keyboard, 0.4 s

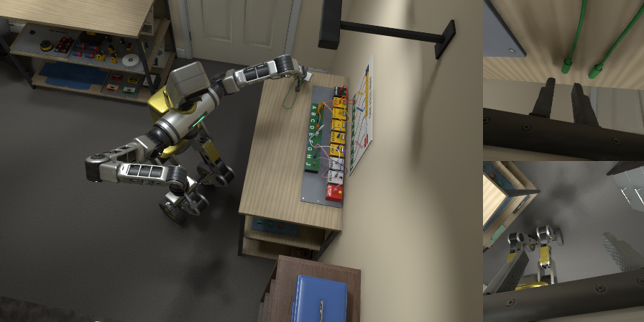R -185 1299 555, 0 100 0, -64 0 -77, 110. L 399 1585 1462, 31 77 56, -87 0 49, 26. Base. Camera 1634, 2 87 49, 100 -3 0

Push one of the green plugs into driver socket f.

L> d1 f28 w1
